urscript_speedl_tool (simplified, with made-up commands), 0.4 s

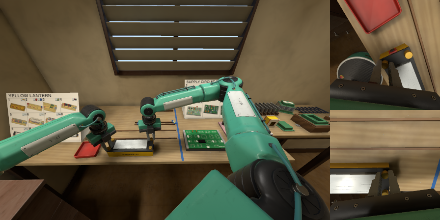R -77 480 425, 0 100 0, 98 0 19, 17. L -294 480 363, 0 100 0, 58 0 82, 17. Base. Camera 550, 0 56 83, 100 0 0

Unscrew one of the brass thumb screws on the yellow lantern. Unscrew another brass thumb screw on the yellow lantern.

right: speedl(in_tool([0.001, 0.000, 0.000, 0.00, -0.01, -2.24]), a=5)
right: rq_move(225)
left: speedl(in_tool([0.001, 0.001, 0.000, -0.01, 0.01, -2.24]), a=5)
left: rq_move(226)
set_base([0.000, 0.000, 0.000])
